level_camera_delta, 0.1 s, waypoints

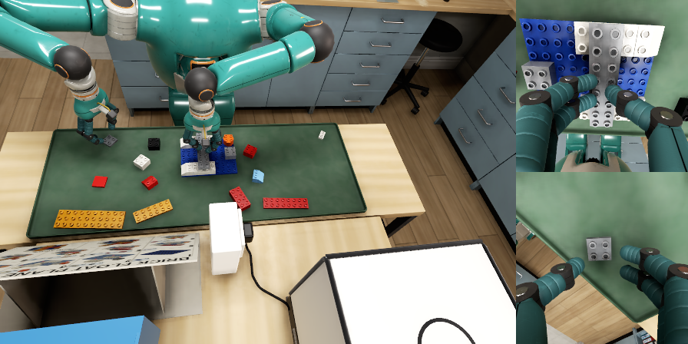R -347 724 573, 0 100 1, -49 1 -87, 36, tips 0 -27 146, 12 26 146, -12 26 146. L -68 715 541, -1 100 4, -99 0 -15, 7, tips 0 12 145, 12 -13 146, -12 -13 147. Base. Camera 778, 10 83 54, 99 -12 0

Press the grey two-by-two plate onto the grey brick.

R501521502500499499490t500505500i500495500m500495500 L500500500501500500493t500481490i500513495m500515494 B500500500
